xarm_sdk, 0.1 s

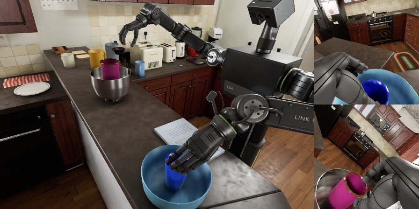R 492 -441 1405, 29 2 -96, 96 -1 29, 32, tips 13 17 104, 17 61 105, 3 61 105, -10 62 102, -23 64 92. L 646 141 1257, 18 -49 -85, -96 -26 -6, 77, tips 13 5 105, 18 -83 106, 3 -85 106, -11 -84 102, -24 -87 87. Camera 905 372 1609, -51 -68 -52, -81 58 5
right.set_servo_cartesian([491.8, -441.3, 1404.9, 163.4, -1.1, 89.9])
right.set_gripper_position(332)
right.move_thumb(12.6, 17.1, 104.4)
right.move_index(17.4, 61.2, 105.0)
right.move_middle(3.4, 61.3, 104.8)
right.move_ring(-10.2, 62.0, 101.9)
right.move_little(-22.7, 64.0, 91.9)
left.set_servo_cartesian([645.9, 141.4, 1257.1, -176.1, -31.4, -76.9])
left.set_gripper_position(809)
left.move_thumb(12.7, 5.5, 104.7)
left.move_index(17.8, -82.6, 106.3)
left.move_middle(3.1, -85.1, 105.7)
left.move_ring(-10.5, -84.0, 102.3)
left.move_little(-23.8, -86.6, 86.5)

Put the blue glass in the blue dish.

right.set_servo_cartesian([491.4, -441.4, 1405.0, 163.4, -1.1, 89.9])
right.move_thumb(13.2, 16.7, 104.4)
right.move_index(17.4, 61.1, 105.0)
right.move_middle(4.2, 61.4, 105.0)
right.move_ring(-10.1, 61.5, 101.8)
right.move_little(-22.7, 64.2, 91.8)
left.set_servo_cartesian([615.2, 156.1, 1300.5, -176.1, -31.4, -77.0])
left.set_gripper_position(839)
left.move_thumb(12.7, 6.2, 105.1)
left.move_index(17.8, -85.5, 105.6)
left.move_middle(3.2, -86.4, 105.7)
left.move_ring(-10.5, -85.5, 102.1)
left.move_little(-23.8, -85.7, 87.4)
